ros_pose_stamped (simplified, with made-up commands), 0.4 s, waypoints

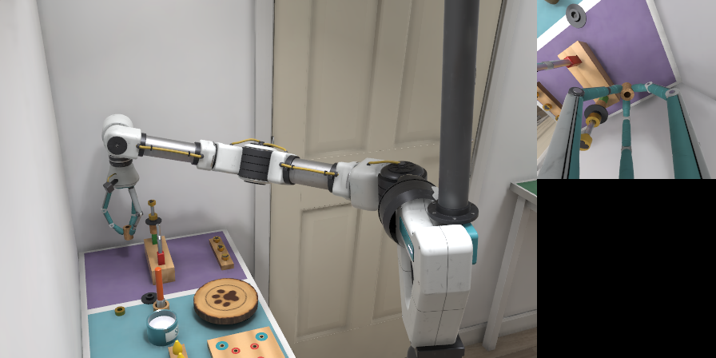R 751 -411 905, 1 0 -100, 77 -64 0, 18, tips 0 -15 198, 14 9 199, -13 7 199. Base. Camera 348 857 1664, 1 -91 -42, -100 -2 2
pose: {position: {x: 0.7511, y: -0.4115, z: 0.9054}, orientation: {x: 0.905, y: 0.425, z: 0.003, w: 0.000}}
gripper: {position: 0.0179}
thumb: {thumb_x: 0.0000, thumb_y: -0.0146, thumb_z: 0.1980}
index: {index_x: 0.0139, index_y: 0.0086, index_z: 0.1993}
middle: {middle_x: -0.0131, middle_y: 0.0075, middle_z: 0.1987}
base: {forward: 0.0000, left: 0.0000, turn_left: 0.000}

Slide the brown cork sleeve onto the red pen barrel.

pose: {position: {x: 0.7149, y: -0.3921, z: 0.9990}, orientation: {x: 0.905, y: 0.425, z: 0.000, w: 0.002}}
gripper: {position: 0.0030}
thumb: {thumb_x: 0.0000, thumb_y: -0.0012, thumb_z: 0.1933}
index: {index_x: -0.0067, index_y: -0.0036, index_z: 0.1905}
middle: {middle_x: 0.0060, middle_y: -0.0032, middle_z: 0.1903}
